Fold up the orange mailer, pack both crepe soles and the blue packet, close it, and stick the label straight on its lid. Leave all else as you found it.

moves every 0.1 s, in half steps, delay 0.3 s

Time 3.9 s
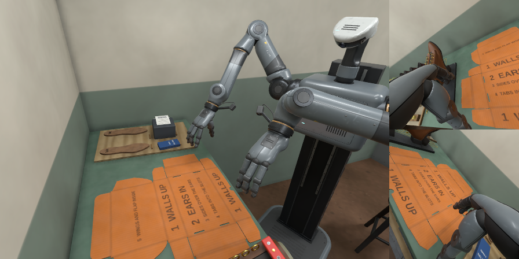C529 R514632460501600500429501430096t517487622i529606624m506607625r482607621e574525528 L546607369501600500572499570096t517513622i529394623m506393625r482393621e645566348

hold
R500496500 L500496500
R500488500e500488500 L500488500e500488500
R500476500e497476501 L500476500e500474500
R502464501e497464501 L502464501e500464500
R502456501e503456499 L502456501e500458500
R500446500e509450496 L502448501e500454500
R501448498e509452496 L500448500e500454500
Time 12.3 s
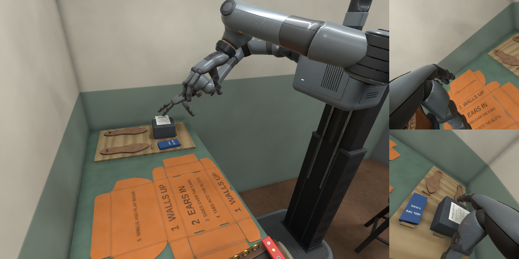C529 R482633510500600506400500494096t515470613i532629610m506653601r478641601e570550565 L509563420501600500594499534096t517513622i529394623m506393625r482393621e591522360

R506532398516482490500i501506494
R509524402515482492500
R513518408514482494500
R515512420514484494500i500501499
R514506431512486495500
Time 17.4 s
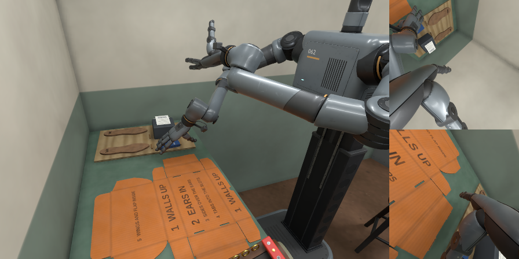C529 R487645463507594533407519467096t515470613i533640600m506653601r478641601e552570530 L503524448452438563535421449096t515527615i532370609m506347601r478359600e601555352

L439538326615446428500
L459574336612448429500
L480600352606448430500i501496496
L505618375601446432500
L527628397593446435500i501496496
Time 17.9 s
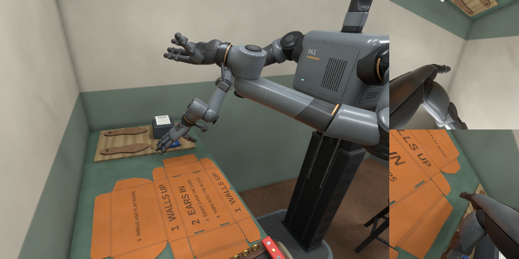C529 R487645463507594533407519467096t515470613i533640600m506653601r478641601e552570530 L484527404409467476533475409096t515527615i532369608m506347601r478359600e606559350

L543626414583446441500i501496496e520520496
L556610416571442448500
L562588412558438455500i501496496
L565574410547438463500i501496496
L569564416538440468500
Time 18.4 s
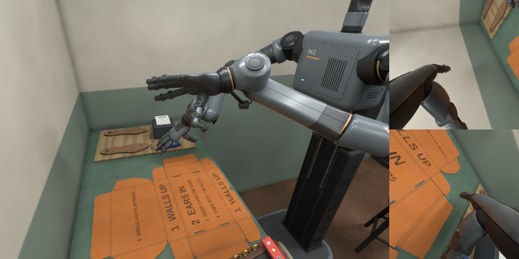C529 R487645463507594533407519467096t515470613i533640600m506653601r478641601e552570530 L492566370446563445579517442096t515527615i532367607m506347601r478359600e614566347

L570556428532442471500i501496496
L568546440527446473500i501496496
L564538449523452476500
L559532458519458480500i501496496
L553526466513464482500i501496496
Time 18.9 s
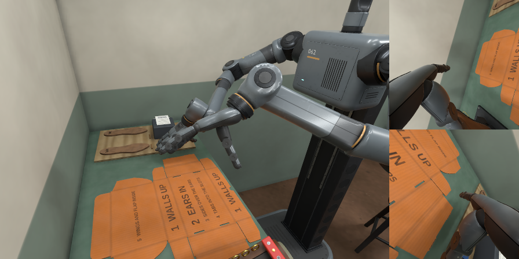C529 R487645463507594533407519467096t515470613i533640600m506653601r478641601e552570530 L513585350498591459600501497096t515527615i532365605m506347601r478359600e619570347

L544520475512470486500i500496496
L536514482508476488500i500496496
L527512487507484490500
L516506490504490493500i500498497
L508502497
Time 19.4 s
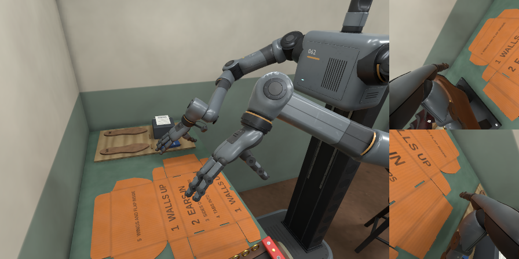C529 R487645463507594533407519467096t515470613i533640600m506653601r478641601e552570530 L527592342523594475595484528096t515528615i533360600m506347601r478359600e623572346

L502500501500498500500i500498498
L500500500i500497496
hold
Li500498498
R498506499 L500522500
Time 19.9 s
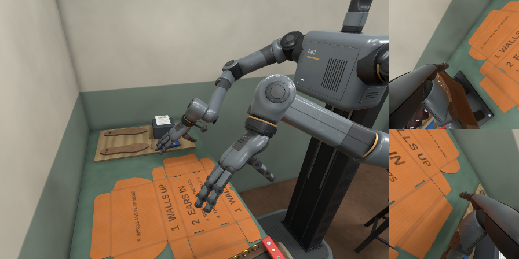C529 R487645463507594533407519467096t515470613i533640600m506653601r478641601e552570530 L530593341527594479593481533096t515528615i533359599m506347601r478359600e623572346

R496518498 L498562499
R496526496 L495590497i500499499
R494528495 L495598497
R493526496500498500500 L495598497
R495526497 L496596498
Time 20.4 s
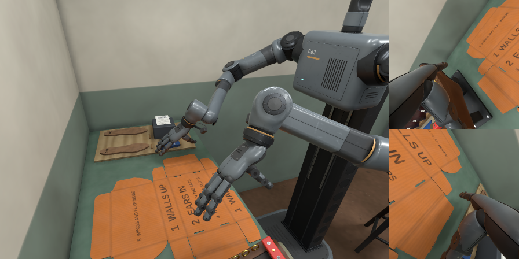C529 R486648463508594533407519467096t515470613i533640600m506653601r478641601e552571529 L530602341527594479592481533096t515528615i533358598m506347601r478359600e624575347

R495524497 L496596498
R496524498 L496596498
R498522499 L496596498
R501520498 L496596498
R500518500 L496596498
